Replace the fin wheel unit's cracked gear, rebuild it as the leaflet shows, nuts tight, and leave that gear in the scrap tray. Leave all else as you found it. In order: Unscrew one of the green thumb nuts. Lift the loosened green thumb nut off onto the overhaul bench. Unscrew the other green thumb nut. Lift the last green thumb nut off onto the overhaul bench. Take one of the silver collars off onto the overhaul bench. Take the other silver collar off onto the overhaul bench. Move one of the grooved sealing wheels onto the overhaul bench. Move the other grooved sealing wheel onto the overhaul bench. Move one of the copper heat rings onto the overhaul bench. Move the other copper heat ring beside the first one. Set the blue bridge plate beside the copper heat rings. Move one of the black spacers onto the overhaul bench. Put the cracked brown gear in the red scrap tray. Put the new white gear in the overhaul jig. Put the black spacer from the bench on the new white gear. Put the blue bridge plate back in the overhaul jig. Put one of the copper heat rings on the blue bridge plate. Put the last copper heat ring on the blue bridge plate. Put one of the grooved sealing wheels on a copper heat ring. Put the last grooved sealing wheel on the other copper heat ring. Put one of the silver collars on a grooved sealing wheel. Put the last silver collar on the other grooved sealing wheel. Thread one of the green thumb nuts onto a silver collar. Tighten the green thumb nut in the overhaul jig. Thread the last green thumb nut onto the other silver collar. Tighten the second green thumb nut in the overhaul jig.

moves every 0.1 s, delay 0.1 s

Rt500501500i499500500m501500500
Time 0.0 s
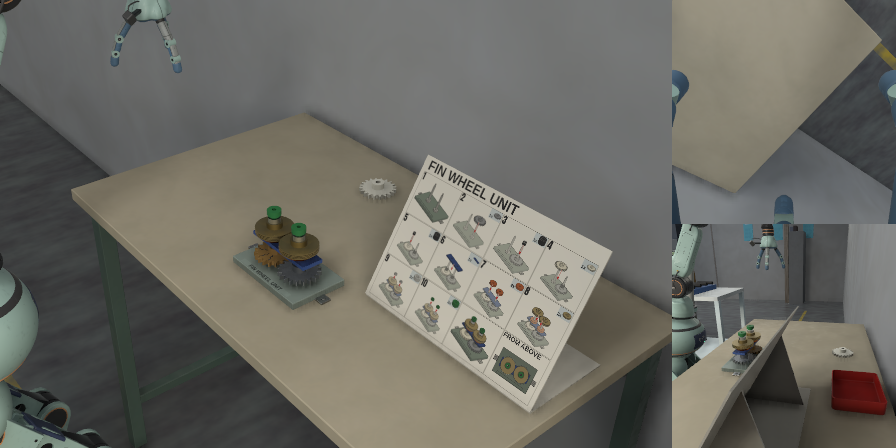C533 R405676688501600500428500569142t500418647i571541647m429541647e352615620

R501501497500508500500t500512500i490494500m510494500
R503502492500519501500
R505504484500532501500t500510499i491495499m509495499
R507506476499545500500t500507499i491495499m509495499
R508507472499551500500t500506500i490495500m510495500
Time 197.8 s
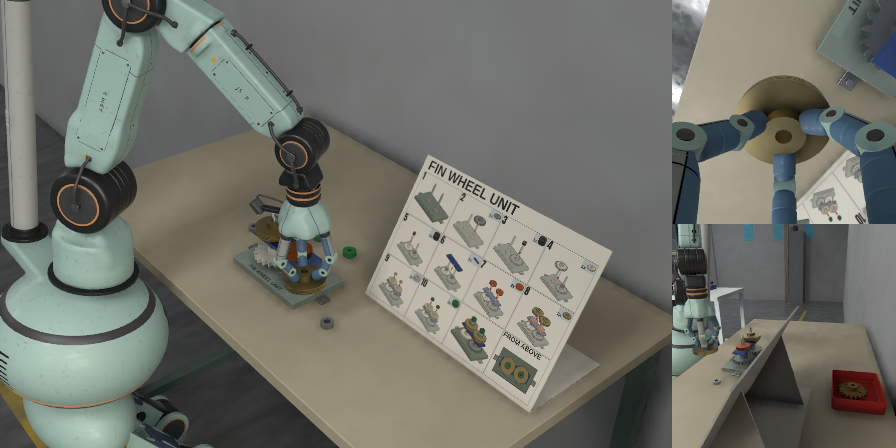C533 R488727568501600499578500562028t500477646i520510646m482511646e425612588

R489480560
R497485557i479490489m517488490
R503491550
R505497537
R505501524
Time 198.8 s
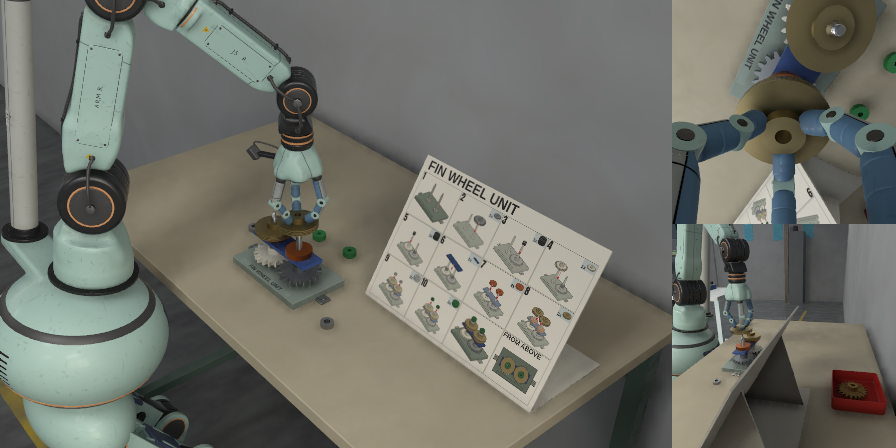C533 R485721600500600500578500562028t500477646i519510646m482510646e414610595

R501510501
R501513500
R500514500
R499517500
R500519500
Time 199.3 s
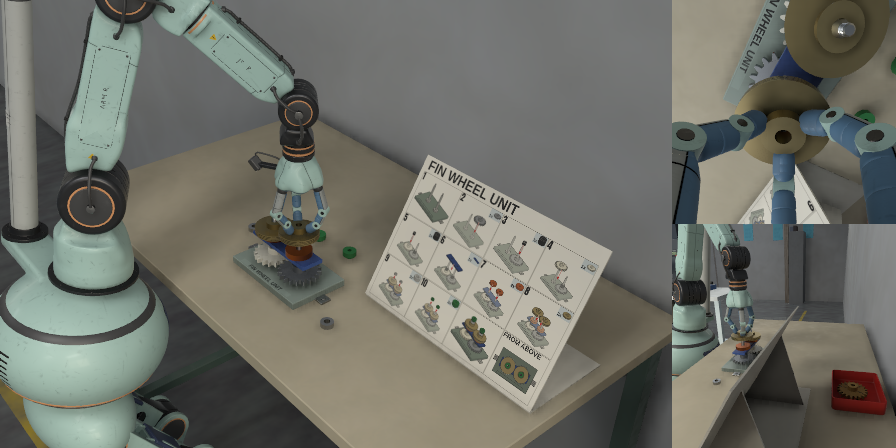C533 R486728601500600500578500562028t500477646i519510646m482510646e418611595

R500517500
R500512500
R499505500
hold
hold
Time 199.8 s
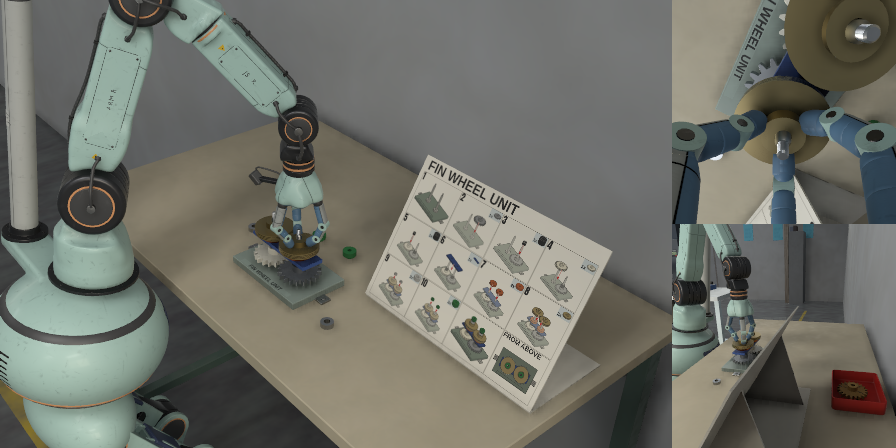C533 R486735601500600500578500562028t500477646i519511646m482510646e423612596

hold
R500501500t500508497i490495496m509494496
R500501500500499500500t500501500i499500500m501500500
Rt500498500i502501500m498501500
R500500500t500496500i503502500m497502500
R500491500500501500500t500494500i506504500m494503500
R500481500t500494500i506504500m493504500
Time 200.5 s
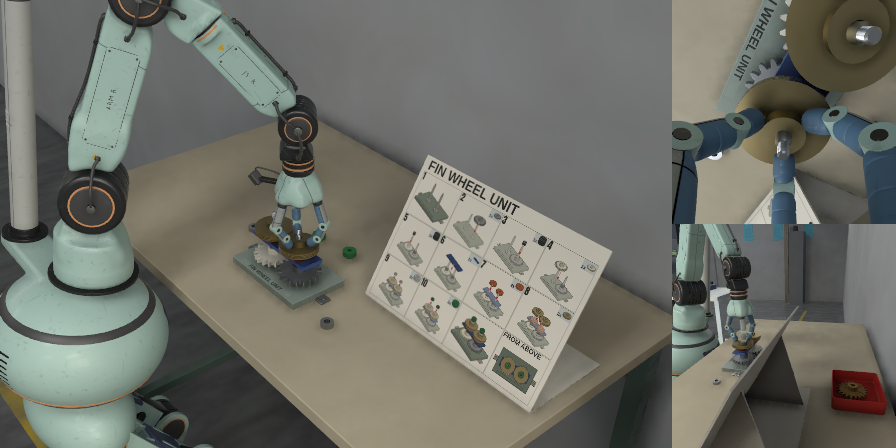C533 R486734601500600500578500563034t500474646i522512646m479512646e423612596

R500473500t500497500m496503500
R499470502i502501500m498501500
R494474512
R488481524
R480492537
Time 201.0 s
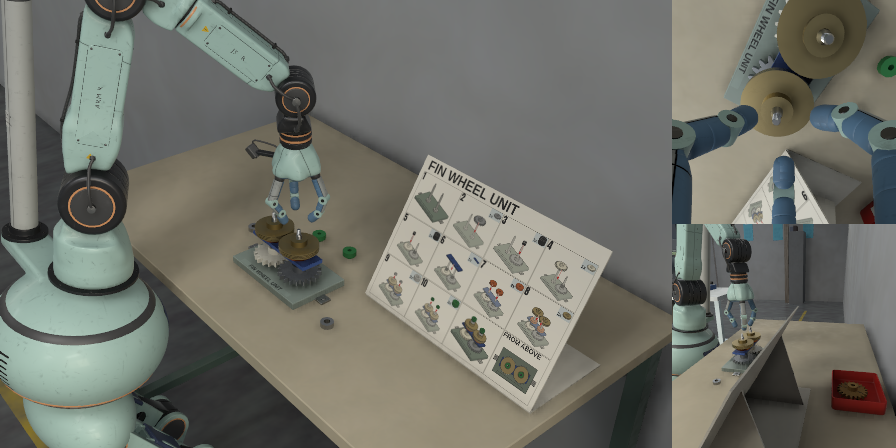C533 R484720604501600500578499562045t500469646i527515646m474515646e414610595

R474500546500500501500
R472508550
R473514551
R474520548
R474524547
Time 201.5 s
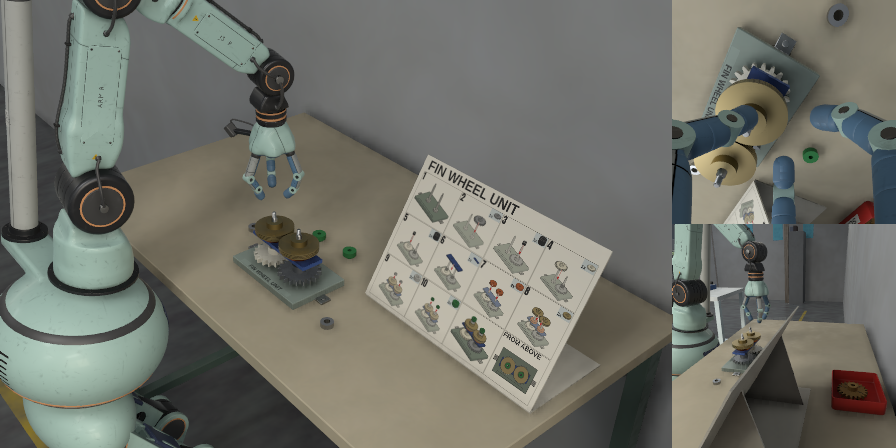C533 R470723629500600499578500562045t500469646i527515646m474515646e409609596

R476530544
R478536539
R483539528
R489537518
R495529509
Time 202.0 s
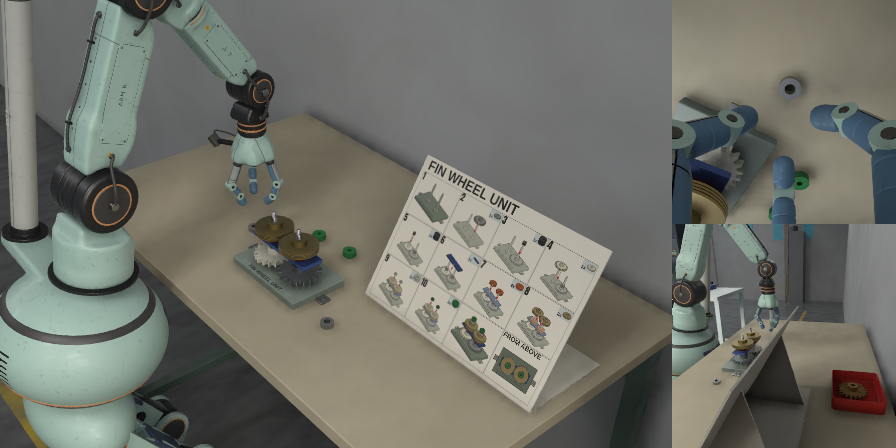C533 R460741649500600500578500562045t500470646i527515646m474515646e419613606

R498520503
R500510500
R500504499500500500500
R500500500
hold
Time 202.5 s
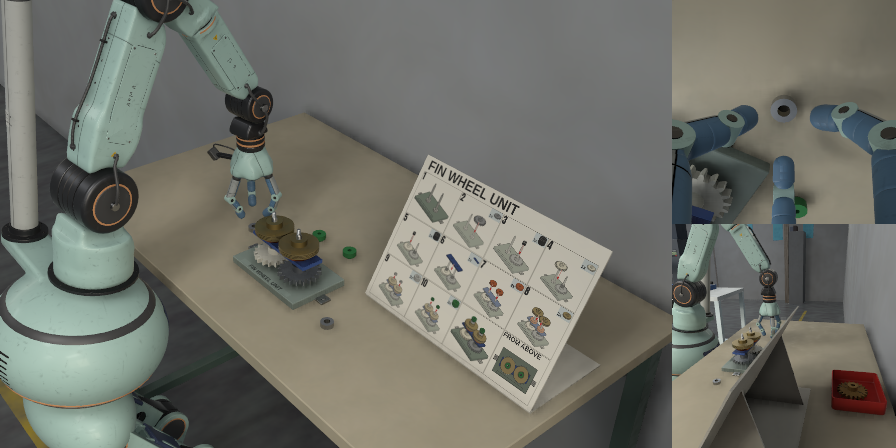C533 R459748650500600500578500562045t500470646i527515646m474515646e424616612

hold
hold
R500511499t500505500i496498500m504498500
R500520499
R501522500t500505500i496498500
R501519500t500505500i496498500m504498500
